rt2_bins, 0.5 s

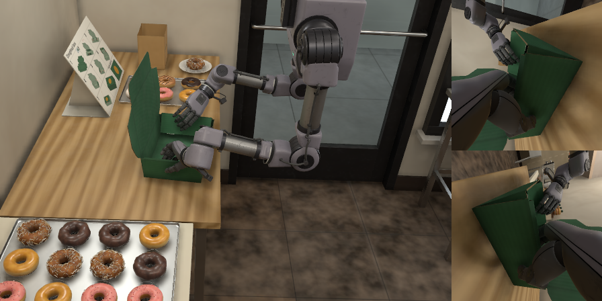R 434 -159 889, 68 4 -73, 6 99 11, 30, tips 15 32 122, 24 81 126, 5 74 125, -13 69 121, -33 70 110. L 463 127 890, 67 -17 -72, 14 98 -11, 28, tips 15 -31 123, 23 -78 126, 5 -71 125, -12 -63 121, -32 -65 109. Base. Camera 343 1507 1922, -4 -82 -57, -100 1 5

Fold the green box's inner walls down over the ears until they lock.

0 127 125 123 124 129 129 218 129 129 128 128 128 128 128 128 128 128 128 128 128 128 128 128 130 123 132 130 128 224 129 127 128 128 128 128 128 127 129 128 128 128 128 128 128 128 128 128
